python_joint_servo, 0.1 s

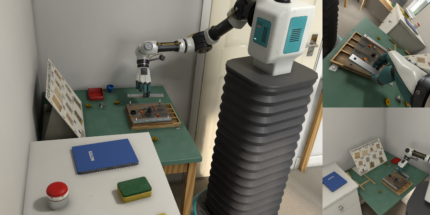R joints 8 45 82 80 -82 -77, 393 -416 91, 1 1 -100, 36 93 1, 17, tips 15 30 124, 24 62 125, 6 62 126, -10 41 61, -22 40 55. Torso joints 453. Base. Camera 1178 1113 978, -44 -76 -49, -88 47 6
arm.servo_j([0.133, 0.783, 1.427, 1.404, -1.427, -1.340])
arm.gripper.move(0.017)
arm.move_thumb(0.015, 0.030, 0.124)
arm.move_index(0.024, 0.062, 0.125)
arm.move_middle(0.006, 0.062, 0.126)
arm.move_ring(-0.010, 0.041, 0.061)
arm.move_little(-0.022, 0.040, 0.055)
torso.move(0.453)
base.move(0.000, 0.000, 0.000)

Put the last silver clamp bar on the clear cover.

arm.servo_j([0.205, 0.720, 1.372, 1.341, -1.536, -1.448])
arm.gripper.move(0.002)
arm.move_thumb(0.016, 0.036, 0.123)
arm.move_index(0.023, 0.060, 0.125)
arm.move_middle(0.006, 0.059, 0.125)
arm.move_little(-0.021, 0.040, 0.055)
base.move(0.000, 0.000, -0.001)
